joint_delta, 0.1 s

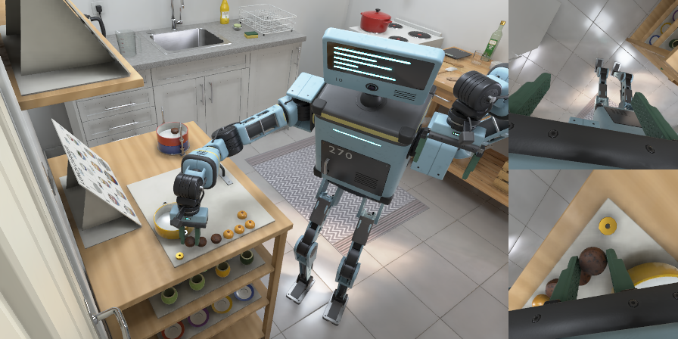R joints 93 32 -59 57 -113 89 -10, 662 -322 55, 13 7 -99, 48 -88 0, 36. L joints 18 140 40 105 147 -97 41, 341 266 434, 0 0 -100, 0 -100 0, 110. Torso joints 440. Base. Camera 1240 226 970, -69 -39 -62, -53 84 6

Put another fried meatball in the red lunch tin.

R503563516582524541516498 B500500500
